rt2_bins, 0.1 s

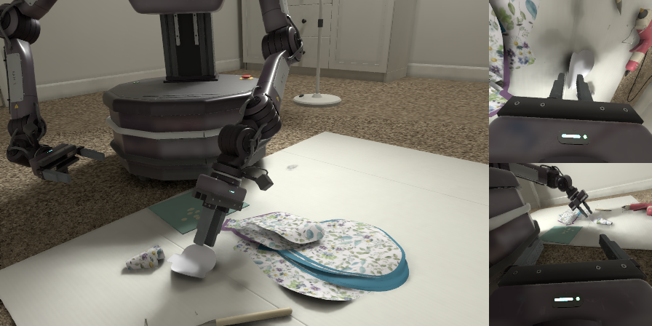R 300 -248 111, 40 91 -7, 91 -40 -11, 110. L 552 74 44, 41 -36 -84, 64 -54 54, 23. Camera 1169 144 449, -93 2 -37, 3 100 -3

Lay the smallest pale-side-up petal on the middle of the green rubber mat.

0 128 128 128 128 128 128 0 130 127 125 128 128 128 202
